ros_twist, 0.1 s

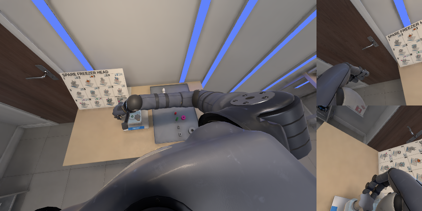R 407 39 195, 0 0 -100, 64 77 0, 20, tips 7 29 123, 25 66 125, 5 63 124, -10 43 56, -22 42 51. L 415 447 536, 0 0 -100, -100 0 0, 96, tips 15 12 123, 21 -106 124, 4 -106 125, -13 -107 122, -28 -104 102. Base. Head -29 62. Camera 107 -32 791, 41 -22 -89, -48 -88 0

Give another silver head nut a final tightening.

right_twist: {linear: {x: -0.001, y: -0.004, z: 0.000}, angular: {x: 0.00, y: 0.00, z: -0.04}}
right_gripper: {position: 0.006}
right_thumb: {thumb_x: 0.000, thumb_y: 0.000, thumb_z: 0.000}
right_index: {index_x: -0.005, index_y: -0.012, index_z: -0.009}
right_middle: {middle_x: 0.000, middle_y: 0.000, middle_z: 0.000}
right_ring: {ring_x: 0.000, ring_y: 0.000, ring_z: 0.000}
right_little: {little_x: 0.000, little_y: 0.000, little_z: 0.000}
left_twist: {linear: {x: 0.000, y: 0.000, z: 0.000}, angular: {x: 0.00, y: 0.00, z: 0.00}}
left_gripper: {position: 0.096}
left_thumb: {thumb_x: 0.000, thumb_y: 0.000, thumb_z: 0.000}
left_index: {index_x: 0.000, index_y: 0.000, index_z: 0.000}
left_middle: {middle_x: 0.000, middle_y: 0.000, middle_z: 0.000}
left_ring: {ring_x: 0.000, ring_y: 0.000, ring_z: 0.000}
left_little: {little_x: 0.000, little_y: 0.000, little_z: 0.000}
cmd_vel: {linear: {x: 0.000, y: 0.000}, angular: {z: 0.00}}
head: {pan: 0.00, tilt: 0.00}
